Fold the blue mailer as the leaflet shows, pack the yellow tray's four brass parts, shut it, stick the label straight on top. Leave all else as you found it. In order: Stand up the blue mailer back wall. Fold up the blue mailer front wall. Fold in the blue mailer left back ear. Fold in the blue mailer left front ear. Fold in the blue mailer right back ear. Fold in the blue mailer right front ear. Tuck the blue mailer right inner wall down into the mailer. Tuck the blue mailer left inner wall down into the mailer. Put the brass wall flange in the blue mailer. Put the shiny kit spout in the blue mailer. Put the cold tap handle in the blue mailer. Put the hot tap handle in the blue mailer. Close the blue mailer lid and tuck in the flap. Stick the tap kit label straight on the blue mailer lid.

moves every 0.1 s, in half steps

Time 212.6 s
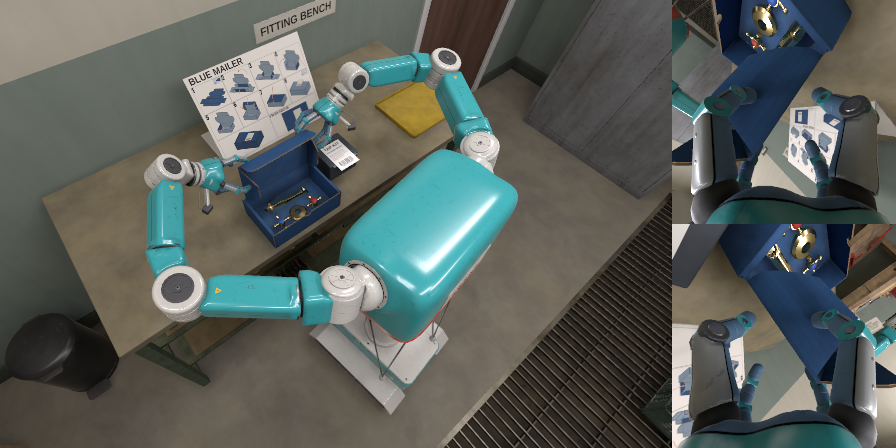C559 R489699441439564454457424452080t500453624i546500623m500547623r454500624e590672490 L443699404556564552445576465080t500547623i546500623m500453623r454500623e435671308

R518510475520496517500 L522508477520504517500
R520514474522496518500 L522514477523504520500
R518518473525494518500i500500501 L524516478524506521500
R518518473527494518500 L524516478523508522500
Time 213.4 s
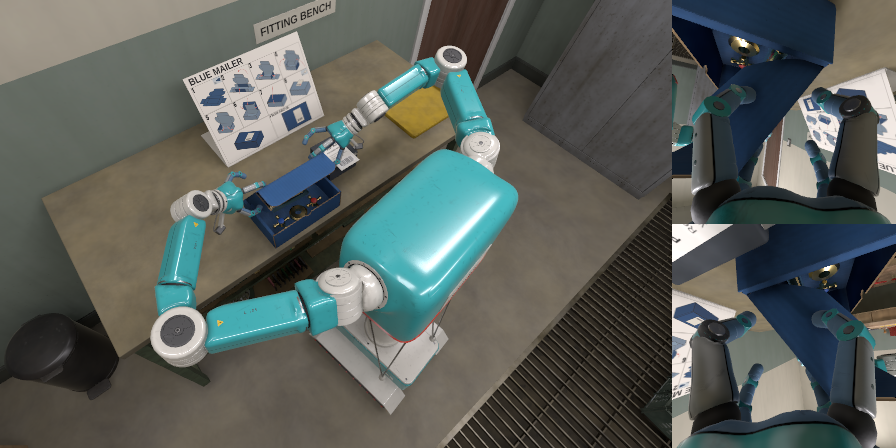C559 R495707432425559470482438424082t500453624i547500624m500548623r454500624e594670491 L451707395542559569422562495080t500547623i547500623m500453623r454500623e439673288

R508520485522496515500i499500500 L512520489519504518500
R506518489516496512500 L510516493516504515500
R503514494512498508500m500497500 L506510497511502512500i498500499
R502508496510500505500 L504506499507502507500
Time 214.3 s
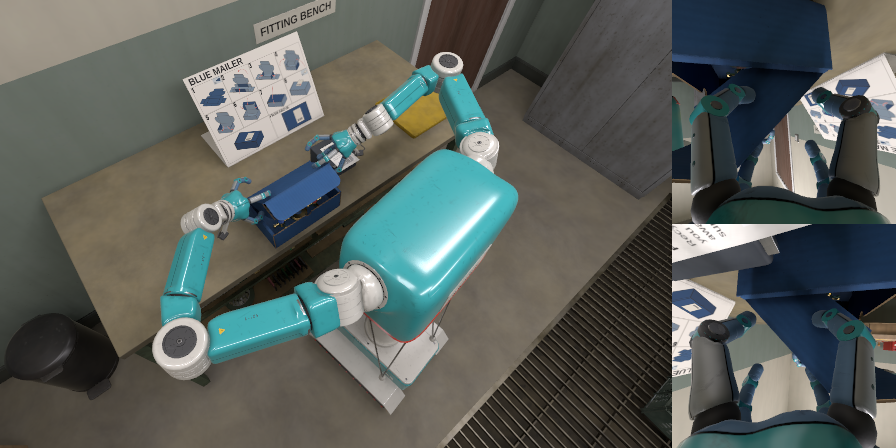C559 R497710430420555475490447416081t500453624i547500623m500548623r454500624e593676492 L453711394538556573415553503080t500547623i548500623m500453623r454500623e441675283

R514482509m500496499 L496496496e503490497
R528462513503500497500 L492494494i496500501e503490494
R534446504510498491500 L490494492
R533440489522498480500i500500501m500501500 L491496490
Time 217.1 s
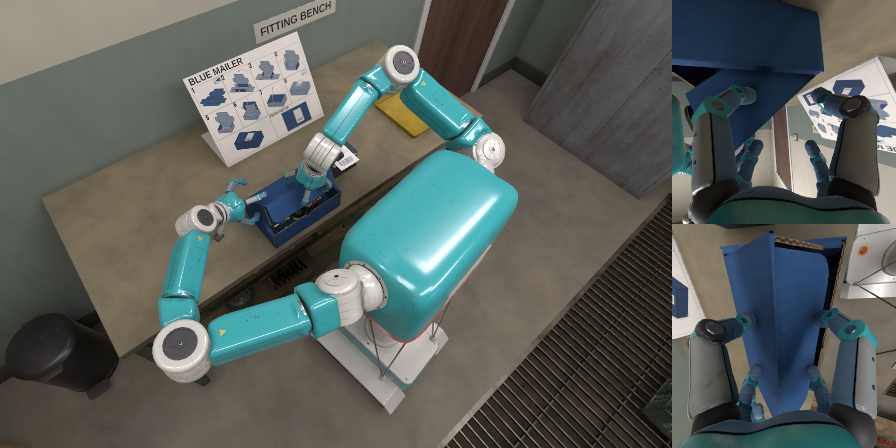C559 R489709404478594526489524404081t500453623i548500623m500548623r453500623e546642445 L450710392538556574416553503080t500547623i546500623m500454623r454500623e441674282

R503532497 L469466469499500501500
R508530490i498500500m500498500 L461456449488504508500
R510526488i497500500 L465454432478508517500
R515520484r502500501 L484468423465512527500
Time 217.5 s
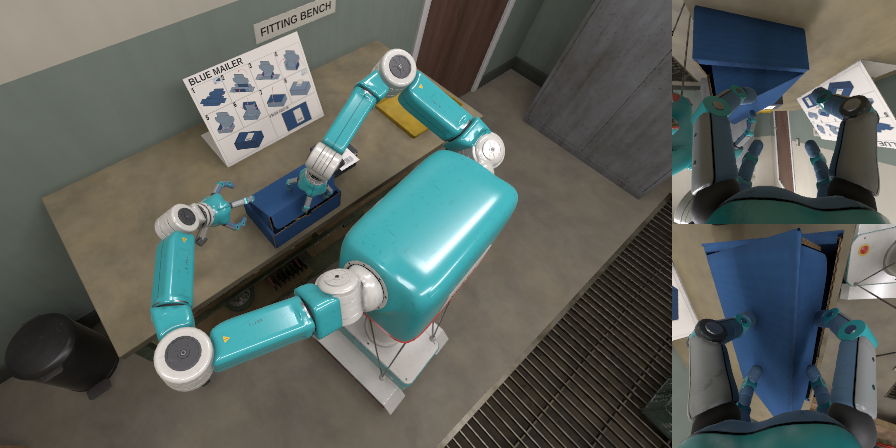C559 R490715402477594526489524404082t500453623i548500623m500548623r452500622e544644445 L443702382536564568412548501080t500547623i546500623m500453623r454500623e445668276

R518516478m500497500 L504484421453516535500
R520514477 L515492421447518540500
R520514477t500503500i501500500m500499500r505500500 L516494423447518540500
R517516480t500503501i501500500m500501500 L516494423447518540500
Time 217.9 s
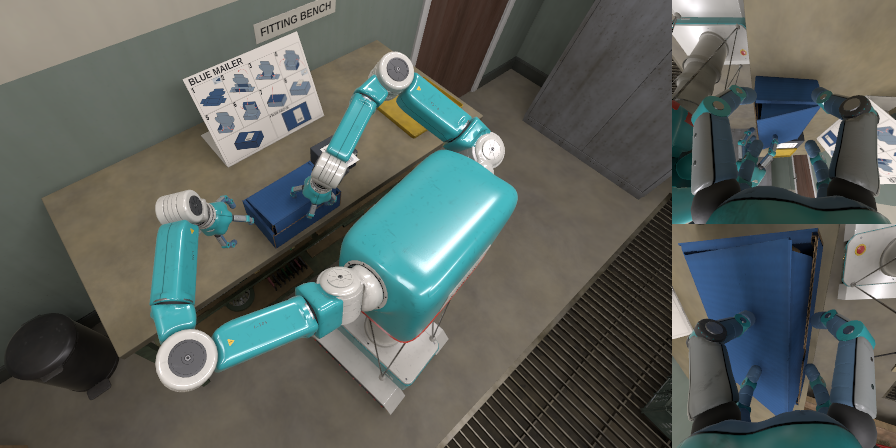C559 R494718398477594526489524404080t500452623i546500623m500546623r450500623e543645443 L445701364522591535403523500080t500547623i546500623m500453623r454500623e447662275

R515518484r506500500 L518494427447518537500
R512522489 L516494440457514531500
R507524493t500502500 L511496455469510523500
R503522494r504500500 L506496473482506513500
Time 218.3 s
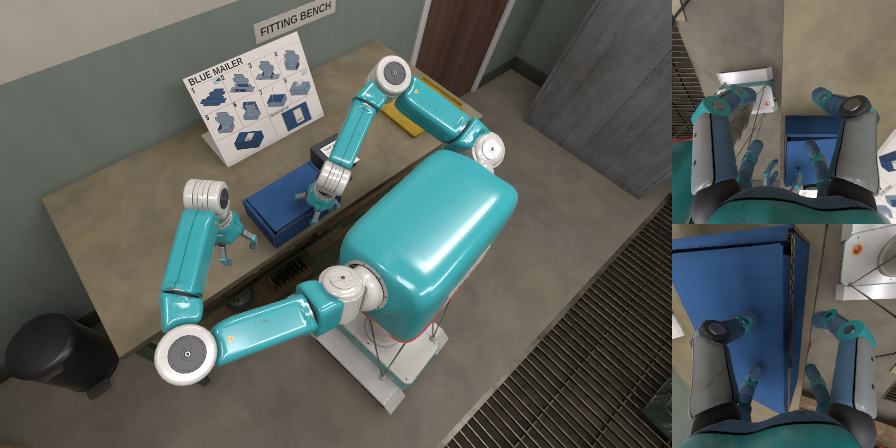C559 R496723396477594526489524404079t500454624i546500623m500546623r453500623e541647442 L447700351502600503400502507080t500547623i546500623m500453623r454500623e447659278

R502516496
R501512499
R501508499
R501504499t500500499
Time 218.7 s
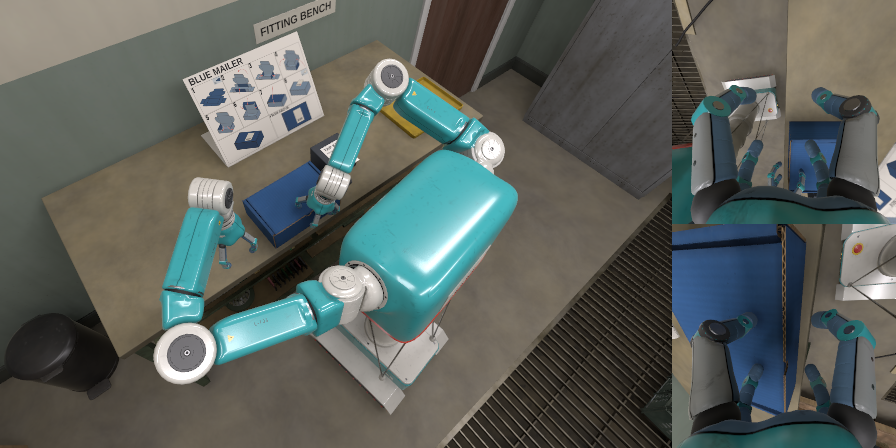C559 R496726396477594526489524404079t500454624i546500623m500547623r454500623e540648441 L447700350500600500400500508080t500547623i546500623m500453623r454500623e446659278

Rr502500500
hold
Rt500499500
R501498499r502500501
R501476499e507484499
R501452499
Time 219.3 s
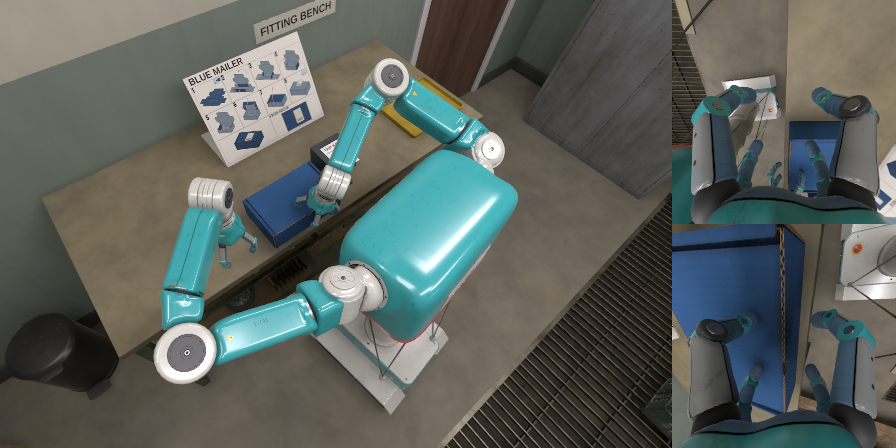C559 R496725396477594526489524404080t500454623i546500623m500547623r455500623e541647441 L447700350500600500400500508080t500547623i546500623m500453623r454500623e446659278

R501438499r499500500
R501442499
R500464500
hold
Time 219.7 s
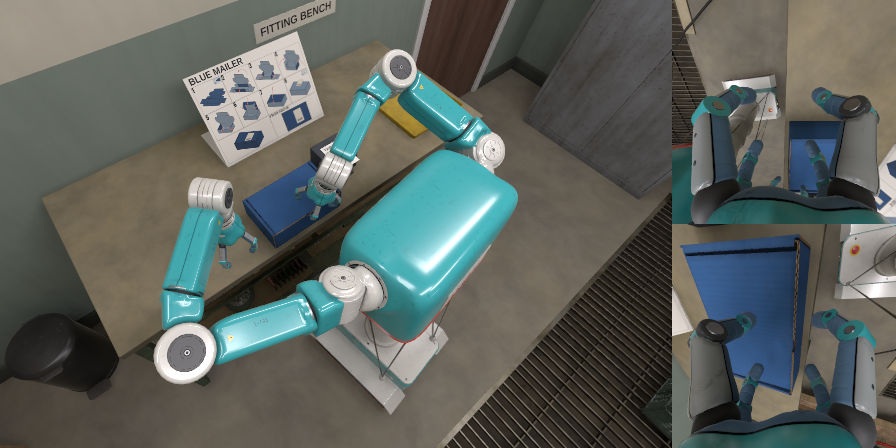C559 R496714396478594526489524404080t500454623i546500623m500547623r454500623e544642442 L447700350500600500400500508080t500547623i546500623m500453623r454500623e446659278

hold
hold
R500498497 B496499499
B485499495
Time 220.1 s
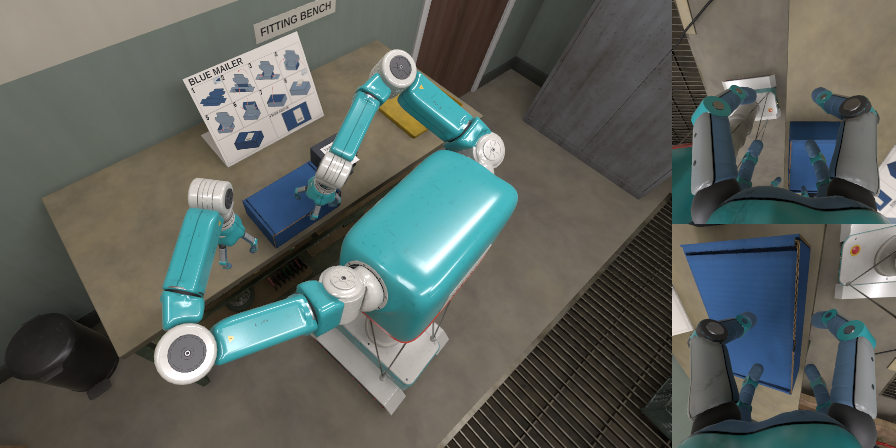C559 R496714395478594526490524403080t500454623i546500623m500547623r454500623e544642441 L448700349500600500400500508080t500547623i546500623m500453623r454500623e447659277

B469500488
L508494490 B456501477
L507496496 B450502472
B450502471
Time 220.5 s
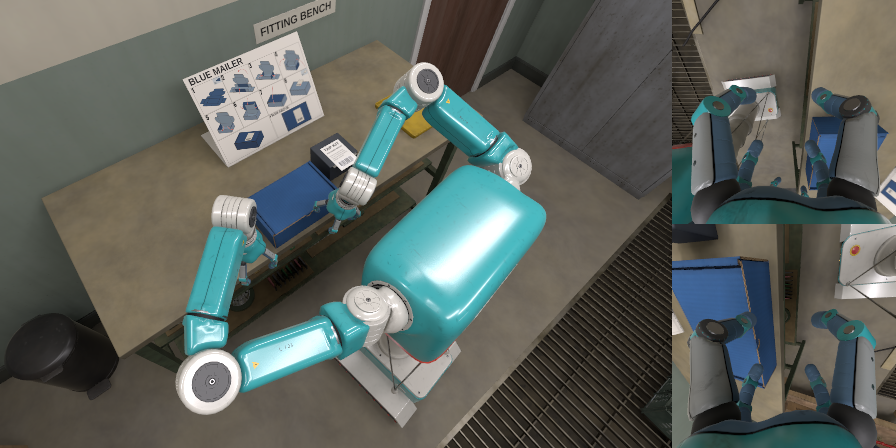C559 R512714383478594527487524404080t500454623i546500623m500547623r454500623e558642430 L462700338500600500401500511080t500547623i546500623m500453623r454500623e458659268

B455501473
R500498503 L497498500 B467501477
B483500481
R497500503
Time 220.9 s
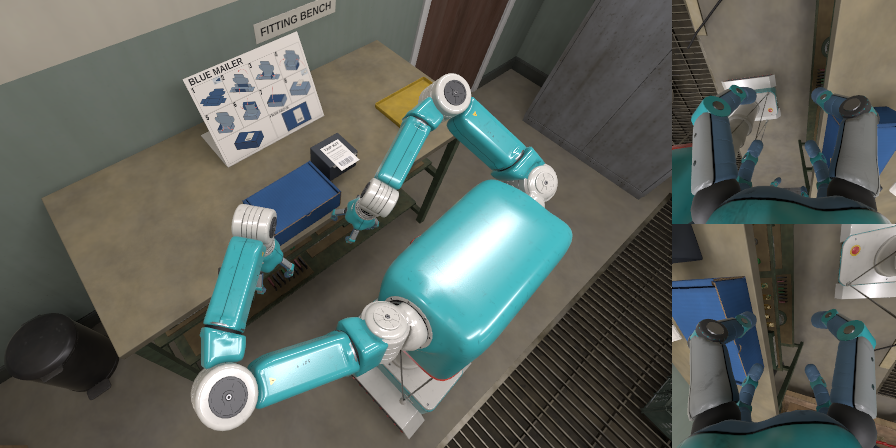C559 R522714378479594528483524405080t500454623i546500623m500547623r454500623e572642421 L470700335500600500401500514080t500547623i546500623m500453623r454500623e464659264

hold
hold
L506494492500500500500
hold
